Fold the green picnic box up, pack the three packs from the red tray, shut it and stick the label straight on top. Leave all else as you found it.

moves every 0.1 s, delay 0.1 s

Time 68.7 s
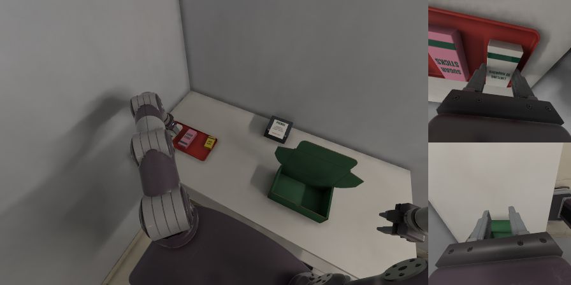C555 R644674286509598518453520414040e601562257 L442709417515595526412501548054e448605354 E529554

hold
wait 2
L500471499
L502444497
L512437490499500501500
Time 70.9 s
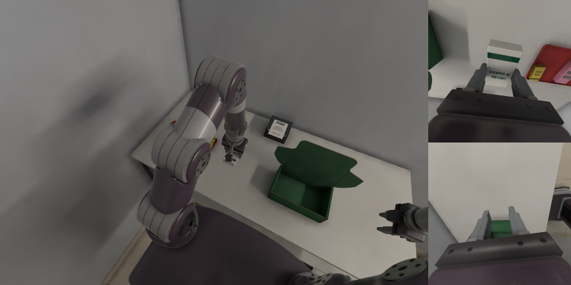C555 R644674286509598518453520414040e600562257 L526683361507599514412500547054e503562330 E529554

L557501466502500498500
L558502468502500497500
L558503469502500497500
L560503470503500498500
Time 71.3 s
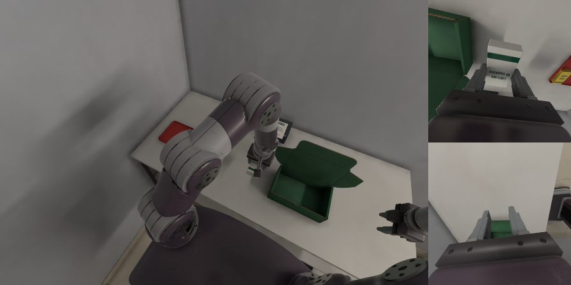C555 R644674286509598518453520414040e600562257 L550684348508598517412499547054e517565318 E529554

L559503471503501498500
L560503471502501497500
L559503471502500497500
L560503471503500497500
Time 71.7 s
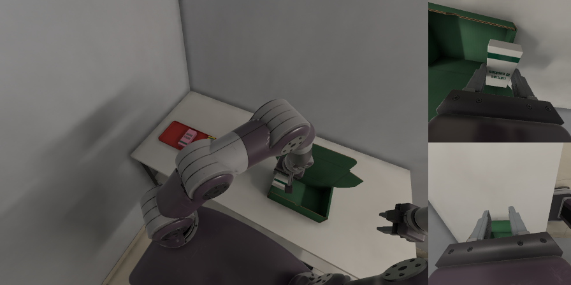C555 R644674286509598518453520414040e600562257 L576686335510597521412499547054e530572308 E529554

L559503472503500497500
L557502473502500497500
L552502475502501497500
L534501483
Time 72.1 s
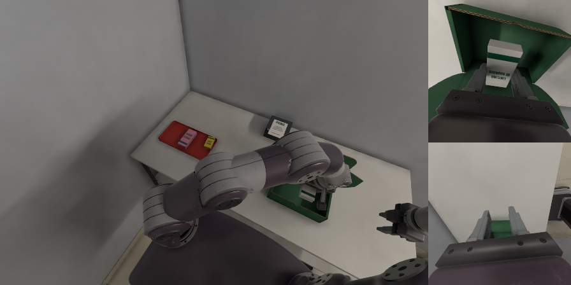C555 R644674286509598518453520414040e600562257 L601687324513596525412499547054e541584298 E529554

L515500492
hold
L499499499501500499500
hold
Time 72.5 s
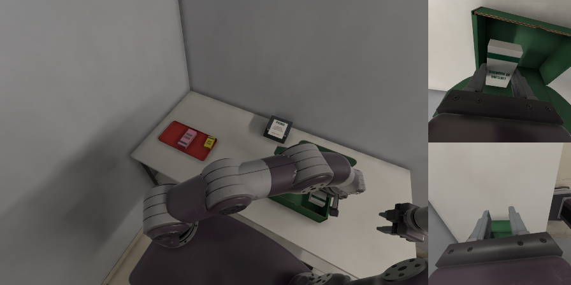C555 R644674286509598518453520414040e600562257 L608688321514596526412500547054e545590295 E529554

hold
L501514499
L502530499499501500500
L501536500
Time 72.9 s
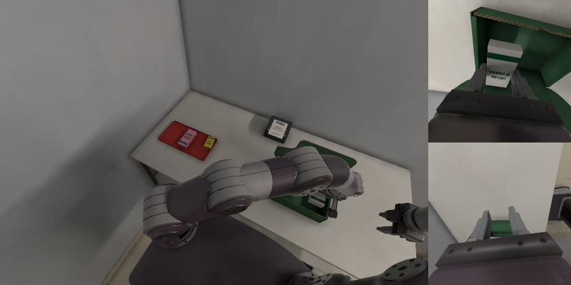C555 R644674286509598518453520414040e600562257 L608692321514595526412500547054e546592295 E529554

L499534500
L498528499
L499520499
L499512500
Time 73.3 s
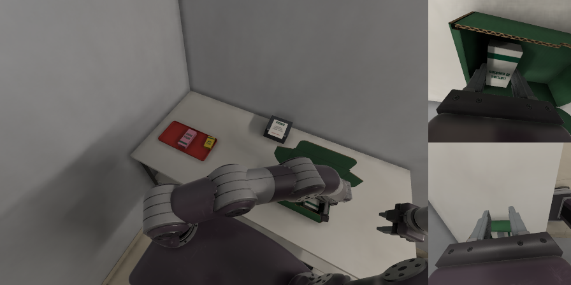C555 R644674286509598518453520414040e600562257 L608706320514596525412500548054e548604295 E529554

L498507500501500499505
L499501500
L499498499500500500500
hold
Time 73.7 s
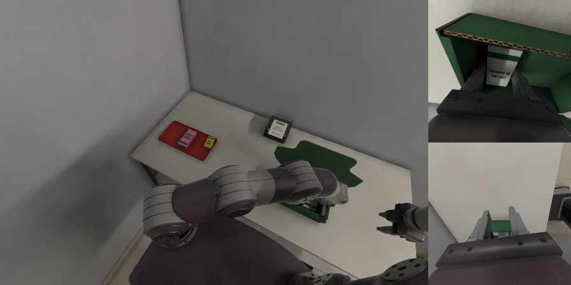C555 R644674286509598518453520414040e600562257 L608709321515595526412500548059e548607295 E529554

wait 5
L498499500
L497499500
hold
hold
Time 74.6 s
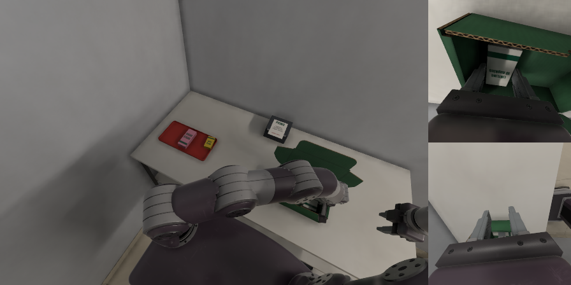C555 R644674286509598518453520414040e600562257 L608709321514596526412500548059e548607295 E529554

hold
L499489499
L498476499
L494457499499500500500
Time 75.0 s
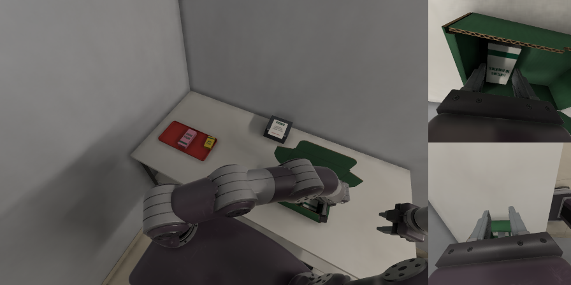C555 R644674286509598518453520414040e600562257 L608706320514595526412500548059e548605295 E529554

L487443502498500501500
L470448510
L452465520498500502500
L441482527498499502500
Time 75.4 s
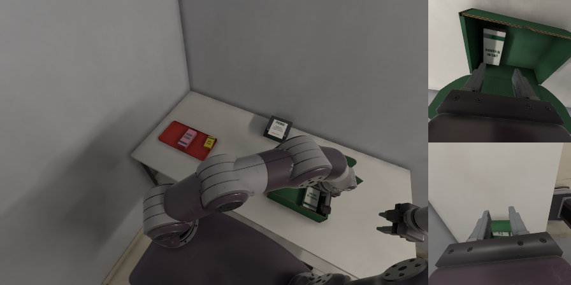C555 R644674286509598518453520414040e600562257 L599685323514596524412501548059e542585297 E529554

L437493530498499502500
L436498530498500502500
L436499530498500502500
L436499530
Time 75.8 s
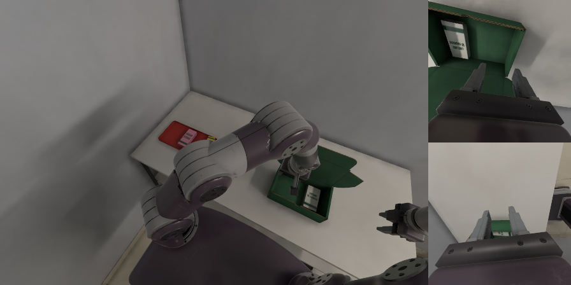C555 R644674286509598518453520414040e600562257 L574682336513597521412501548059e530571305 E529554

L435499530499499502519
L436499530498499502500
L437500532498500502500
L438500535499500502500
